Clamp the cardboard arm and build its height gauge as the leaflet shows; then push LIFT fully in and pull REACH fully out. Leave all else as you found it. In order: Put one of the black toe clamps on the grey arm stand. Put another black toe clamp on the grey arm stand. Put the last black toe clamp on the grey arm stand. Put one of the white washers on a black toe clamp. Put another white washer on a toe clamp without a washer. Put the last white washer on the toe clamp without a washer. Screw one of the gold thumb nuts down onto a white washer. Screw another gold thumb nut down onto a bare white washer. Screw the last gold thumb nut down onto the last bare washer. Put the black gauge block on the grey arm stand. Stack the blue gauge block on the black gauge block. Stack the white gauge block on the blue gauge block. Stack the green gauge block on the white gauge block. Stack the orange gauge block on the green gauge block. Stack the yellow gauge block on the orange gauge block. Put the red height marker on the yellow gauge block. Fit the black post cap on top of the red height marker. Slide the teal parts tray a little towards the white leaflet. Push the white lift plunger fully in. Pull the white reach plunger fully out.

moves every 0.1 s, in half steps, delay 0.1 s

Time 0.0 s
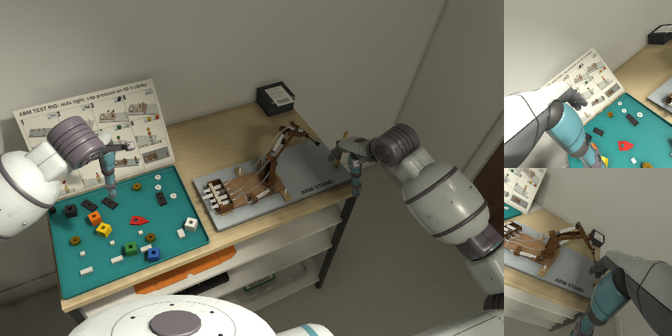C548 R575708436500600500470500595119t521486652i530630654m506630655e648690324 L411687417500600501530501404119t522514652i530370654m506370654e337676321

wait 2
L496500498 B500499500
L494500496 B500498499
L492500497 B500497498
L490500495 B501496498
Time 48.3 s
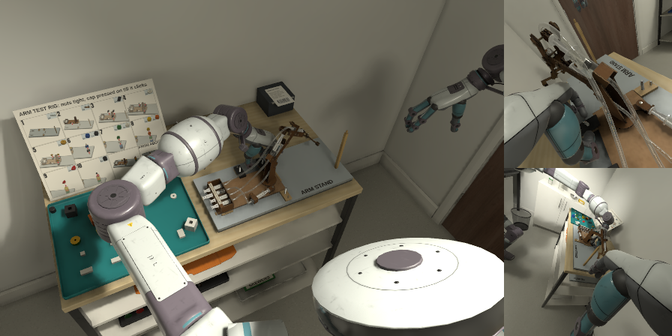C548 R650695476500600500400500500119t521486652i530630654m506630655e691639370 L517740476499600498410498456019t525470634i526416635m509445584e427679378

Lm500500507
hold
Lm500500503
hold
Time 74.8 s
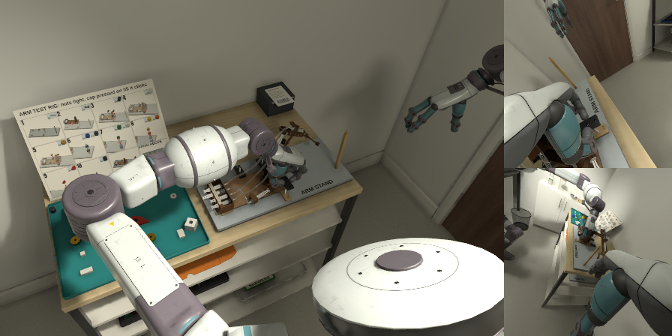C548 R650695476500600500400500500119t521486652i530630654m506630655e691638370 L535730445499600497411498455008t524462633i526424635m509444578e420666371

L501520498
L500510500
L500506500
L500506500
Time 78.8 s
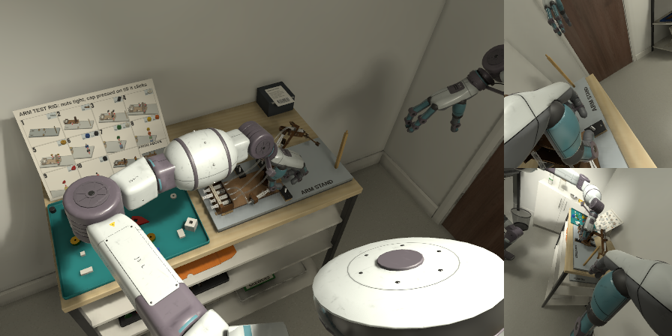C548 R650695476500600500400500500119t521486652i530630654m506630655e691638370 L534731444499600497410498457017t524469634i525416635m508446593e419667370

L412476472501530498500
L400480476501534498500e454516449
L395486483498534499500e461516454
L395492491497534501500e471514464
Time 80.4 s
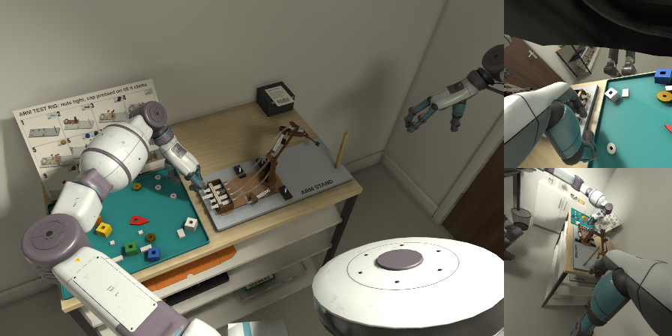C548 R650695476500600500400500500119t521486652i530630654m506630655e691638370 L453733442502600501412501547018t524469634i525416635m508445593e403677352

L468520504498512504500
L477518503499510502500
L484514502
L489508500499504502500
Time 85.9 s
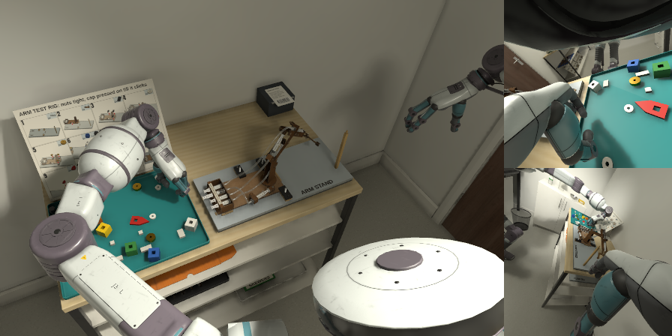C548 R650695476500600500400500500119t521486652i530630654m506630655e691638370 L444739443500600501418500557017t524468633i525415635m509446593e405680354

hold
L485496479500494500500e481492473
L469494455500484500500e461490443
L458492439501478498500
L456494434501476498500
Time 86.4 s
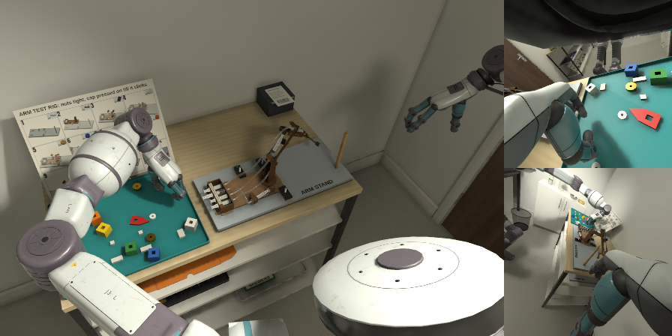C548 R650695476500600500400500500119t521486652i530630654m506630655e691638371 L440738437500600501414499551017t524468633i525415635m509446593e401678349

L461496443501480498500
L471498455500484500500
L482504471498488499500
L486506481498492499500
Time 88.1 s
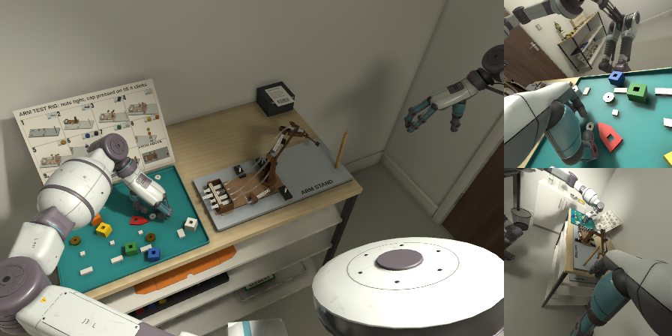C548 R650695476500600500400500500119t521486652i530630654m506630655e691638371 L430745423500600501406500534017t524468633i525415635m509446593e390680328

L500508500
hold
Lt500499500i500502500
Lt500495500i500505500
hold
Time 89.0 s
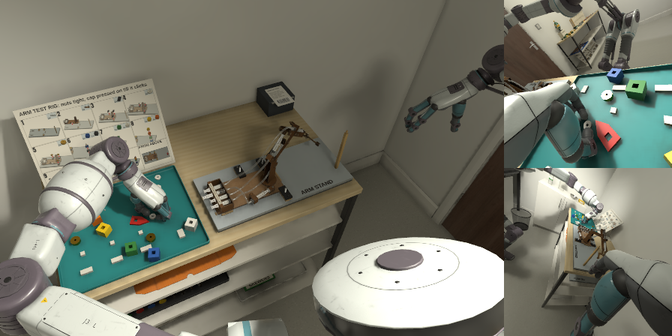C548 R650695476500600500400500500119t521486652i530630654m506630655e691638370 L430747423500600501406499534009t524463633i526422635m509446593e390681328

Lt500497500i500505500
Lt500497500i500505500
Lt500496500i501505500
Lt500500499i500501499
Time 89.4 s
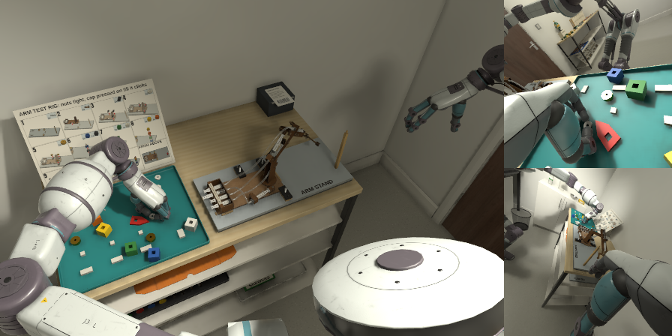C548 R650695476500600500400500500119t521486652i530630654m506630655e691638370 L430747423500600501406499534004t524461633i527428636m509446593e390681328

Lt501497499i501503498m500500498
Lm500500496
Lt501495498i501505498
Lt500494498m500500496
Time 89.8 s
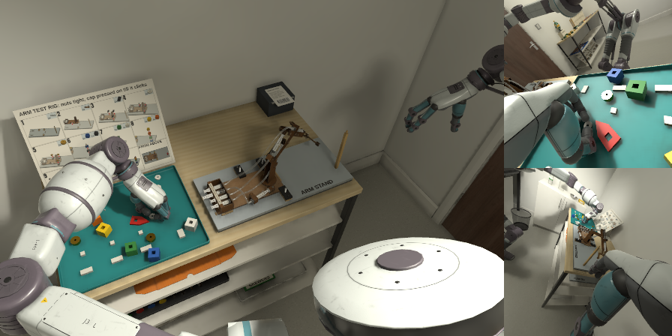C548 R650695476500600500400500500119t521486652i530630654m506630655e691638370 L430747423500600501406499534004t524461633i527428635m509446591e390681328

L500496500i501506498m500500496
L500490500t500493498i501507497m500500496
L500484500
L500482500t501492497i501508496m500500496
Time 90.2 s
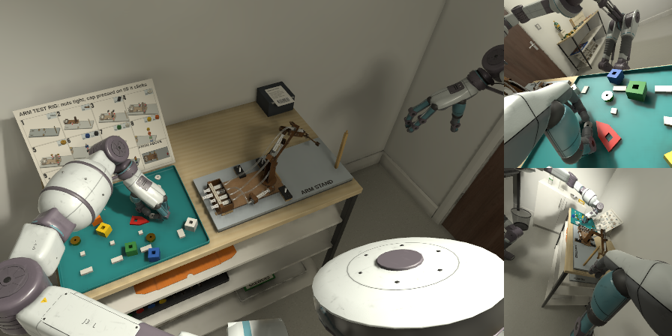C548 R650695476500600500400500500119t521486652i530630654m506630655e691638371 L430746423500600501406499534003t524461633i527428636m509445586e390680328

L500478500
L500474500t501490496i502509495m500500496
L500474500
L500480500m500499497
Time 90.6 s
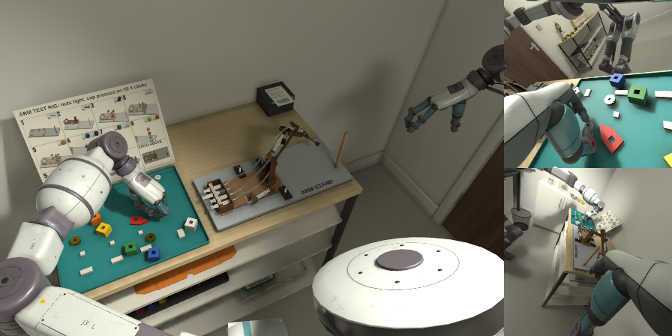C548 R650695476500600500400500500119t521486652i530630654m506630655e691638370 L430741423500600501406499534003t524461634i527428636m509445582e390679327

L500488500498500499500
hold
hold
hold
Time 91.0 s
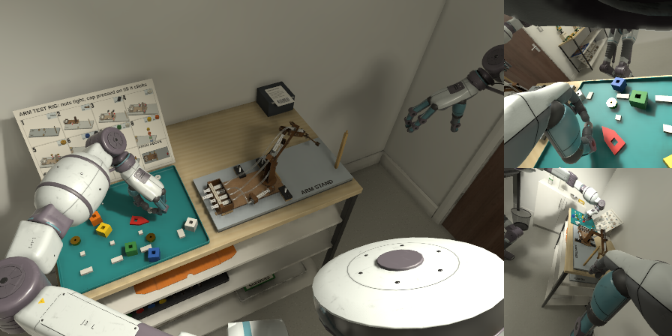C548 R650695476500600500400500500119t521486652i530630654m506630655e691638370 L430738423500600501406500534004t524460634i527428636m509444579e390679327

L522496515500492500500e503494508
L548492531502484501500e508492523
L570486544501478503500e512494529
L582480553501474503500e515494532
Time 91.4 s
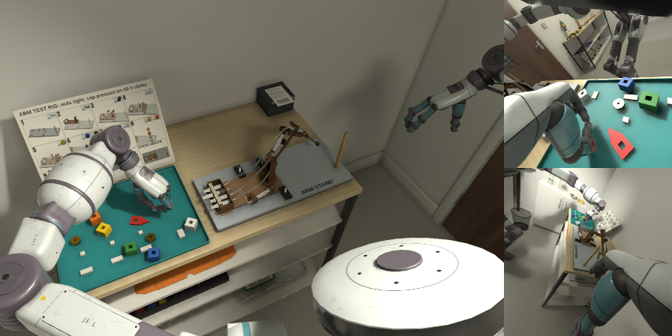C548 R650695475500600500400500500119t521486652i530630654m506630655e691638371 L435738426500600501404500529004t524460634i527428636m509444579e391678330

L585478557502470501500e517494537
L586478555502470501500e518492535
L587478556502470501500e521490539
L587476557502470501500e524490542
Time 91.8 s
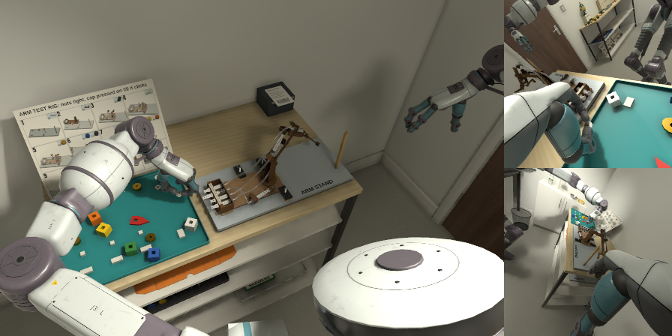C548 R650695476500600500400500500119t521486652i530630654m506630655e691638371 L453733438498600500400498508004t524460634i527428636m509444579e395676338

L587478557502470501500e527490546
L587480556503470499500e526488543
L584480554503472499500e530486547
L580484552502472501500e530486543
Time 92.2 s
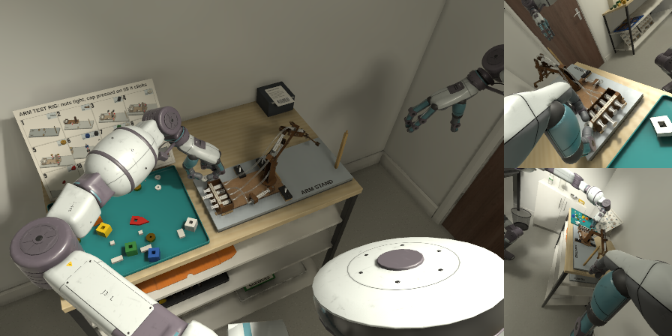C548 R650695476500600500400500500119t521486652i530630654m506630655e691638371 L472728450497600500401497485004t524460634i527428636m509444579e401674349

L573486548504474502500e532484543
L564494539502478501500e527492535
L553496535502482501500e525490530
L542502528502486501500e521494524
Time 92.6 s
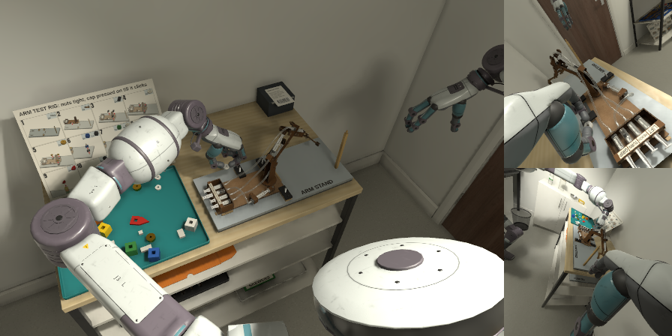C548 R650695476500600500400500500119t521486652i530630654m506630655e691638371 L488725460496600499406496467004t524460634i527428636m509444579e408671359

L534502523503488499500e518494520
L526506515503492499500
L517506511502494501500
L512506507
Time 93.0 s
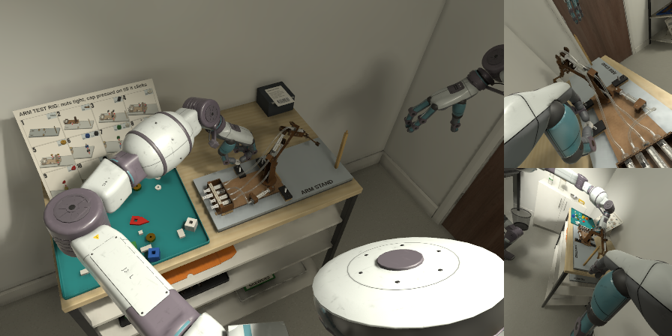C548 R650695476500600500400500500119t521486652i530630654m506630655e691638371 L496726465496600499409496458004t524460634i527428636m509444579e412669363

L507502505502498501500
L503500503
L500500500501498498500
hold
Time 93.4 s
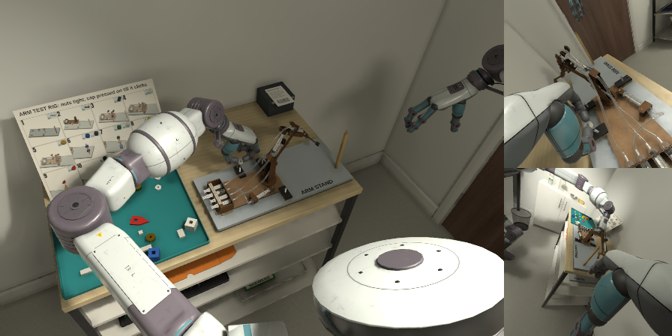C548 R650695476500600500400500500119t521486652i530630654m506630655e691638371 L498727466495600499410496457004t524460634i527428636m509444579e414669365

L498500499500500500500
L500500500
hold
hold
L500512500
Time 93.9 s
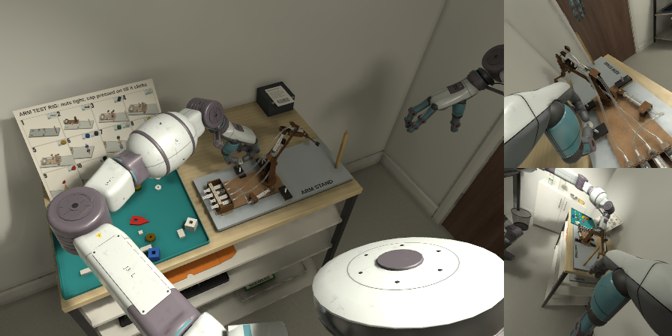C548 R650695476500600500400500500119t521486652i530630654m506630655e691638370 L498727466496600499410496456004t524460634i527428636m509444579e413670364

L499522502
L499526502498500499500
L500524500
L500518500
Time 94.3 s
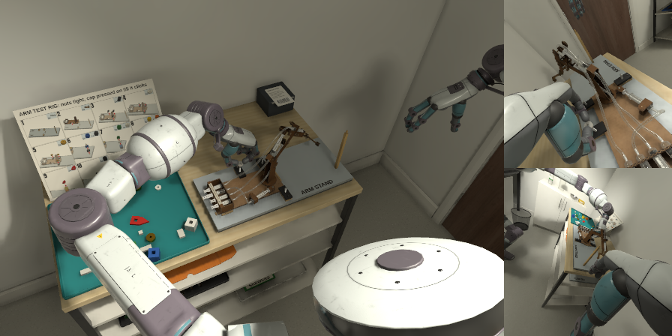C548 R650695476500600500400500500119t521486652i530630654m506630655e691638370 L497731467496600499410496456004t524460634i527428636m509444579e414671365

L500510500
L500506500
L500506500
hold
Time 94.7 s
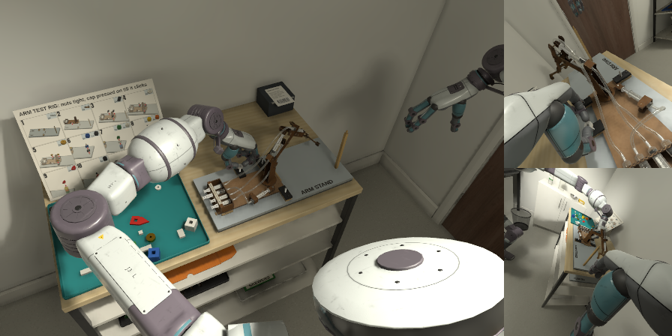C548 R650695476500600500400500500119t521486652i530630654m506630655e691638370 L498733466496600499410496456004t524460634i527428636m509444579e414673365

L500504500
hold
hold
L500512500e500498500
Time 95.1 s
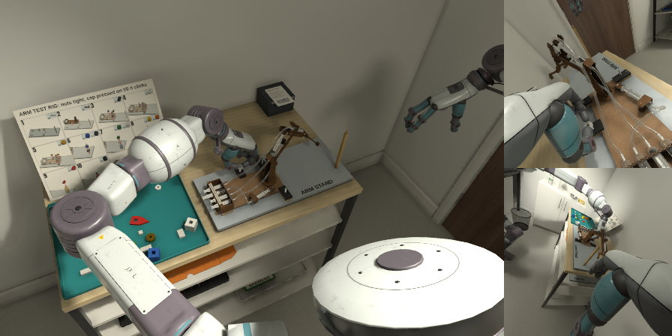C548 R650695476500600500400500500119t521486652i530630654m506630655e691638371 L497734466496600499410496456004t524460634i527428636m509444579e413673365

L500524500
L500522500
L499514502t501493497i501507497
L500508500t500497499i500502499
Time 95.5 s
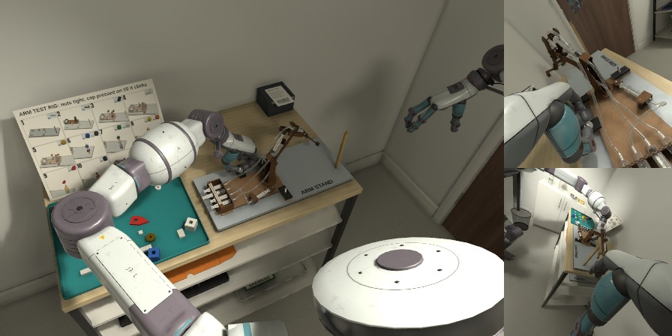C548 R650695476500600500400500500119t521486652i530630654m506630655e691638370 L497738467496600499410496456004t524460634i527428636m509444579e414674365

Lt500501500i500499500
hold
Lt500502500i500499500
Lt500502500i500498500
Lt500504500i500496500
Lt500506500i499490500m500501504
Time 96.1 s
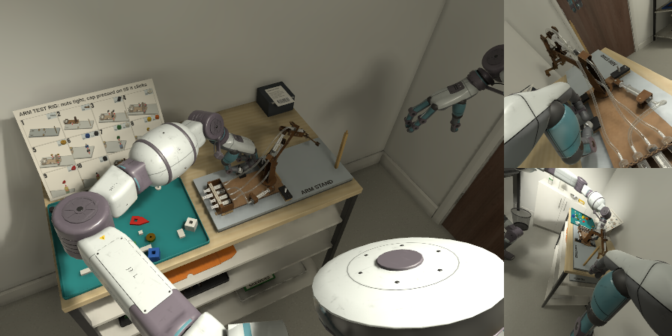C548 R650695476500600500400500500119t521486652i530630654m506630655e691638370 L498739466496600499410496456006t524462634i527427636m509444579e414675365

Lt500506500i498488499m500501508
Lt500503500i499493500m500502509
Lt500499500i499498500m500500508
Li500501500m500500506
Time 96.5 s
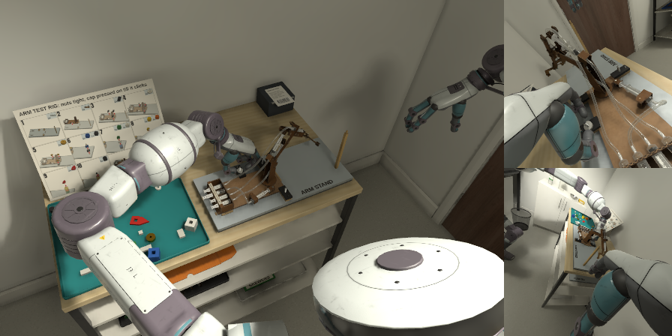C548 R650695476500600500400500500119t521486652i530630654m506630655e691638370 L497739466496600499410496456017t524468634i526416635m509446586e414675365

Lm500499504
Li500501500
Lm500500501
L500498500
L500486500m500500501
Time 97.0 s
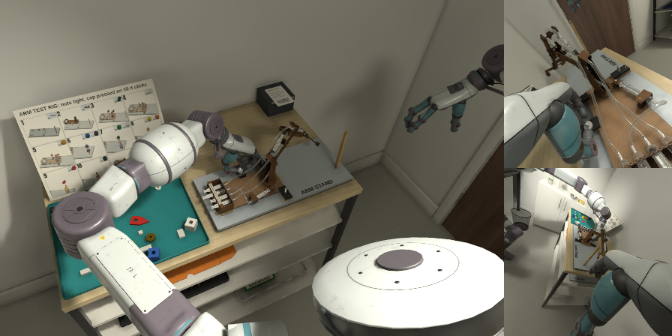C548 R650695476500600500400500500119t521486652i530630654m506630655e691638370 L497739466496600499410496456014t524466634i526417635m509446592e414675365

L499472502
L499464502
L496464498t500502500i500498500
L478470495e488486487
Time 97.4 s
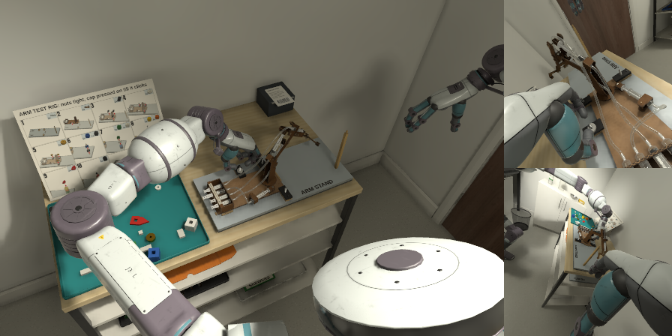C548 R650695476500600500400500500119t521486652i530630654m506630655e691638371 L497734467496600499410496456014t524466634i526417635m509446593e414673365

L452478491501498498500e478488476
L424488484501496498500e464496457
L404496480501496498500e460504451
L398504480501496498500e459508446
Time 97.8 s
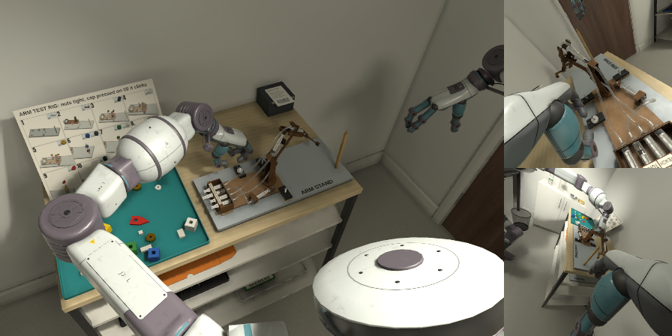C548 R650695476500600500400500500119t521486652i530630654m506630655e691638370 L488729465497600499411497455017t524468634i526415635m509446593e409671359

L396510479501494498500e460510445
L396512479501494498500e464510446
L396514479e469512450
L400514480500496500500e472510452
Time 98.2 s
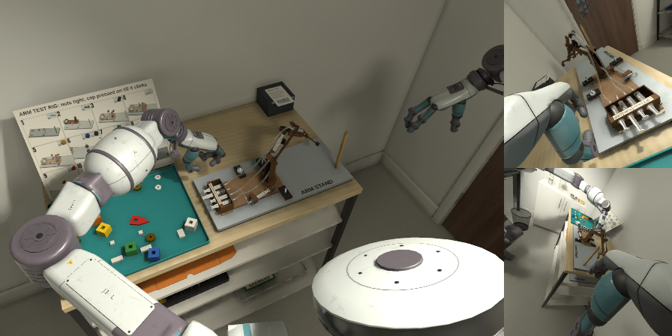C548 R650695476500600500400500500119t521486652i530630654m506630655e691638370 L465730460499600500413499451017t524468634i526415635m509446593e400673346

L405516478500494500500e475510455
L414514482e480508459
L424516484500496500500e485508472
L438516487e488506476
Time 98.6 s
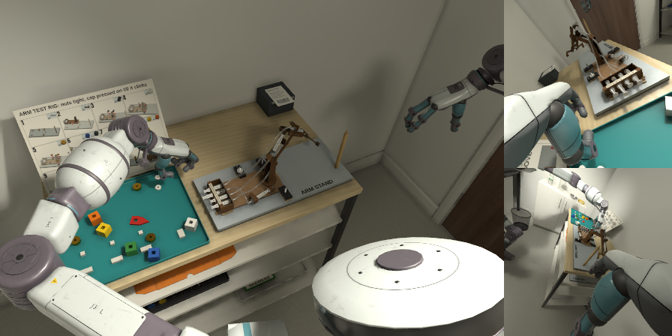C548 R650695476500600500400500500119t521486652i530630654m506630655e691638370 L444733456499600501414500449017t524468634i526415635m509446593e394675337

L448516489500498500500e492506484
L460514492500498500500e493504484
L468510493
L478508495500498500500
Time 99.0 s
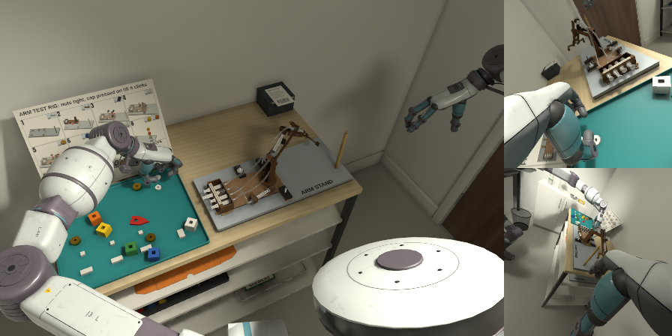C548 R650695476500600500400500500119t521486652i530630654m506630655e691638370 L432737453500600501415500447017t524468634i526415635m509446593e392677332

L486506498
L492504499
L496502500
hold
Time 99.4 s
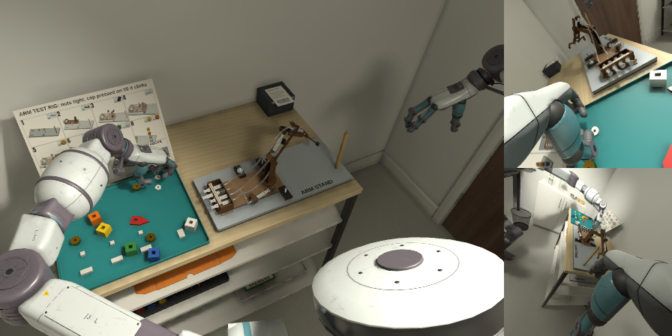C548 R650695476500600500400500500119t521486652i530630654m506630655e691638370 L429738453500600501416501446017t524468634i526415635m509446593e391677331

hold
hold
L500516500
L500532500
